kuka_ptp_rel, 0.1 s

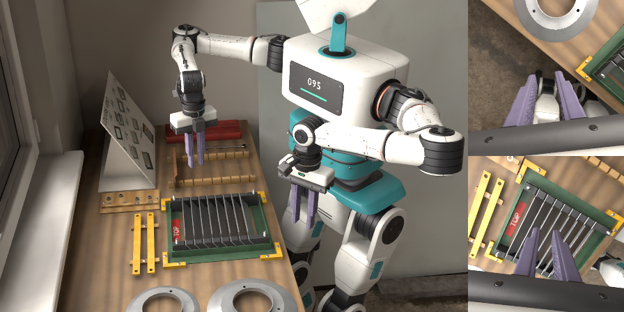R joints 95 58 -95 121 92 -88 -16, 385 -233 207, 0 0 -100, -98 18 0, 20. L joints 108 50 -107 129 -82 81 94, 340 181 218, 0 -1 -100, 30 -95 0, 31. Torso joints 376. Base. Camera 1200 1026 1135, -52 -68 -52, -79 61 -1

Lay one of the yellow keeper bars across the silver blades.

SET_base({forward 0.0, left 0.0, turn_left 1.82})
